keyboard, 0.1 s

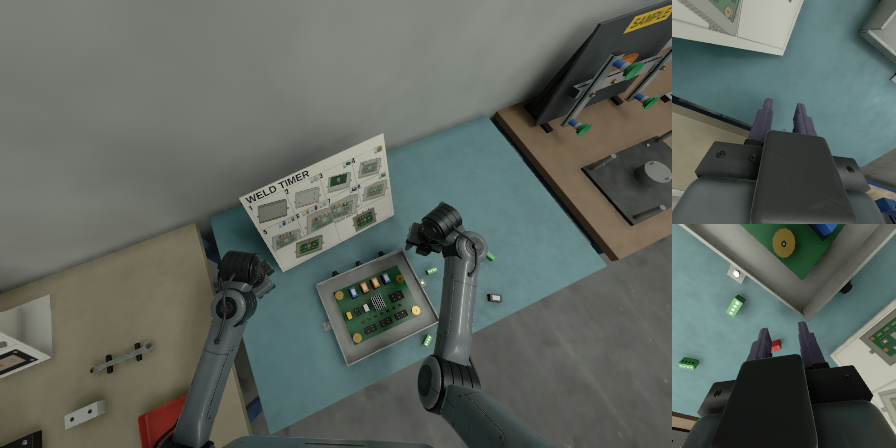R 245 791 229, 0 100 0, -95 0 33, 40. L -203 777 121, 0 100 0, 65 0 -76, 32. Base. Camera 1714, 0 93 36, 100 0 0

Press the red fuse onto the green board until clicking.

R> d12 f4 w13 q4
